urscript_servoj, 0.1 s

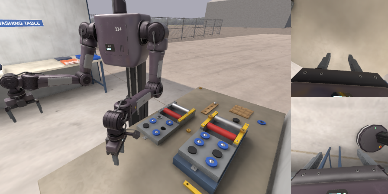R joints 14 8 17 91 13 -107 81, 488 -394 166, 0 0 -100, -93 38 0, 110. L joints 4 1 -9 93 15 -96 94, 470 192 88, 0 0 -100, 98 18 0, 56. Torso joints 915. Base. Camera 797 463 619, -81 -34 -48, -39 92 0
servoj([0.2361, 0.1400, 0.2951, 1.5942, 0.2248, -1.8664, 1.4217]) # right
rq_move(0) # right
servoj([0.0699, 0.0174, -0.1503, 1.6148, 0.2629, -1.6834, 1.6417]) # left
rq_move(126) # left
set_torso([0.915])
set_base([0.000, 0.000, 0.0000])

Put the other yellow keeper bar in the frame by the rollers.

servoj([0.2375, 0.1406, 0.2941, 1.5921, 0.2248, -1.8657, 1.4224]) # right
servoj([0.0696, 0.0229, -0.1333, 1.6317, 0.2556, -1.7002, 1.6234]) # left
rq_move(191) # left
